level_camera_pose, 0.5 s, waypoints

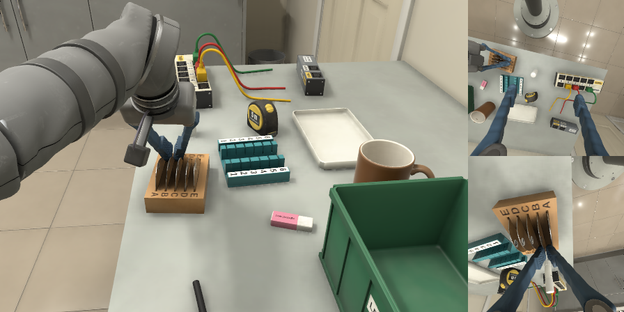R -101 361 574, 1 87 50, -100 0 2, 2. L -105 116 773, 0 100 0, -16 0 99, 124. Camera 412, 0 54 84, 100 -1 0
R475590393501587550400500502002 L474529443500600500484500599124

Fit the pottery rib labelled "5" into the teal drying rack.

R475589393501587550400500502000
